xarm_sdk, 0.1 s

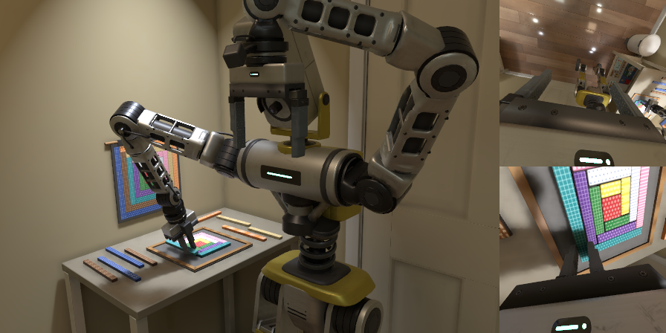R 24 -472 43, -34 0 -94, -94 -1 34, 19. L 359 184 510, 0 0 -100, 0 -100 0, 110. Base. Camera 851 624 628, -70 -68 -22, -69 72 -3
right.set_servo_cartesian([24.3, -472.3, 43.0, 160.4, -0.2, -89.6])
right.set_gripper_position(145)
left.set_servo_cartesian([359.0, 183.7, 510.3, 180.0, 0.0, 0.0])
left.set_gripper_position(850)
base.move(0.0, 0.0, 0.0)

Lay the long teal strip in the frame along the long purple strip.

right.set_servo_cartesian([23.0, -471.8, 38.0, 160.4, -0.2, -89.6])
right.set_gripper_position(0)
left.set_servo_cartesian([358.9, 183.7, 510.3, 180.0, 0.0, 0.0])
